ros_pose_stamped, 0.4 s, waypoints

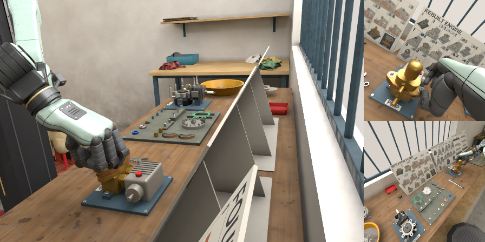R 596 -416 85, 3 13 -99, 100 -2 3, 6, tips 17 38 129, 24 73 131, 8 52 89, -13 49 79. Base. Camera 936 -872 363, -32 89 -32, 95 31 -7
pose: {position: {x: 0.5961, y: -0.4163, z: 0.0855}, orientation: {x: -0.710, y: -0.701, z: -0.058, w: 0.036}}
gripper: {position: 0.0057}
thumb: {thumb_x: 0.0167, thumb_y: 0.0377, thumb_z: 0.1291}
index: {index_x: 0.0240, index_y: 0.0727, index_z: 0.1311}
middle: {middle_x: 0.0081, middle_y: 0.0522, middle_z: 0.0890}
ring: {ring_x: -0.0132, ring_y: 0.0487, ring_z: 0.0793}
base: {forward: 0.0000, left: 0.0000, turn_left: 0.000}

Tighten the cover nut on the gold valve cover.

pose: {position: {x: 0.5700, y: -0.4211, z: 0.0844}, orientation: {x: -0.709, y: -0.701, z: -0.060, w: 0.042}}
gripper: {position: 0.0031}
thumb: {thumb_x: 0.0235, thumb_y: 0.0403, thumb_z: 0.1285}
index: {index_x: 0.0240, index_y: 0.0720, index_z: 0.1310}
middle: {middle_x: 0.0081, middle_y: 0.0523, middle_z: 0.0892}
ring: {ring_x: -0.0132, ring_y: 0.0487, ring_z: 0.0788}
base: {forward: 0.0003, left: 0.0000, turn_left: 0.002}
